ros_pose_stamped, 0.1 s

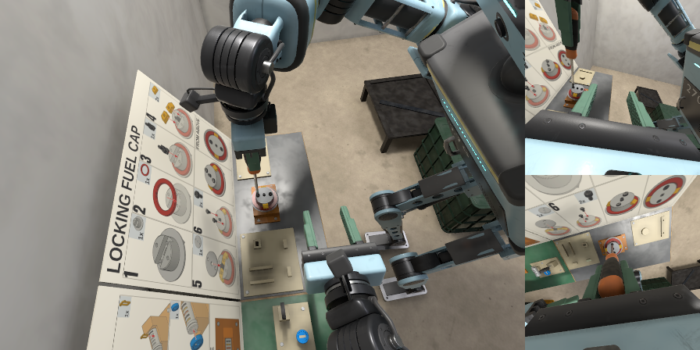R 571 -5 206, 0 0 -100, -3 -100 0, 29. L 460 117 171, -1 -97 -25, -100 1 1, 54. Base. Camera 558 311 649, 0 -53 -85, -99 11 -7
right_pose: {position: {x: 0.5711, y: -0.0051, z: 0.2056}, orientation: {x: -1.000, y: 0.014, z: -0.002, w: 0.001}}
right_gripper: {position: 0.0288}
left_pose: {position: {x: 0.4597, y: 0.1173, z: 0.1708}, orientation: {x: 0.560, y: -0.560, z: 0.428, w: 0.435}}
left_gripper: {position: 0.0540}
base: {forward: 0.0000, left: 0.0000, turn_left: 0.000}

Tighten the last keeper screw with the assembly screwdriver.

right_pose: {position: {x: 0.5707, y: -0.0065, z: 0.2056}, orientation: {x: -0.998, y: -0.064, z: -0.002, w: 0.001}}
right_gripper: {position: 0.0000}
left_pose: {position: {x: 0.4598, y: 0.1175, z: 0.1707}, orientation: {x: 0.560, y: -0.560, z: 0.428, w: 0.435}}
base: {forward: -0.0001, left: 0.0001, turn_left: 0.000}
